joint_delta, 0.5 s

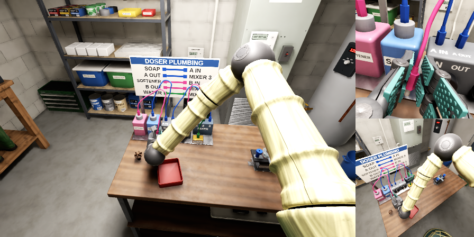R joints 107 12 38 112 18 80 153, 813 -24 95, 94 -10 -32, -17 -97 -20, 15. Torso joints 729. Camera 135 -15 728, 76 -13 -63, -17 -98 0

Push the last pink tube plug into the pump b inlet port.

R506505501510497510499485
